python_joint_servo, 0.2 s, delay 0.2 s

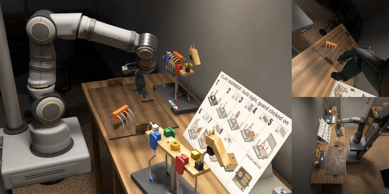R joints -12 -2 -27 110 -150 -75 69, 391 -12 234, 9 -14 -99, 9 99 -13, 37, tips 13 15 104, 20 64 105, 6 64 105. Torso joints 575. Base. Camera 44 -1062 761, 29 85 -44, 95 -32 0
arm.servo_j([-0.206, -0.037, -0.478, 1.922, -2.617, -1.304, 1.199])
arm.gripper.move(0.037)
arm.move_thumb(0.013, 0.015, 0.104)
arm.move_index(0.020, 0.064, 0.105)
arm.move_middle(0.006, 0.064, 0.105)
torso.move(0.575)
base.move(0.000, 0.000, 0.000)

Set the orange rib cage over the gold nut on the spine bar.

arm.servo_j([-0.306, 0.052, -0.365, 1.975, -2.555, -1.319, 1.039])
arm.move_thumb(0.013, 0.014, 0.104)
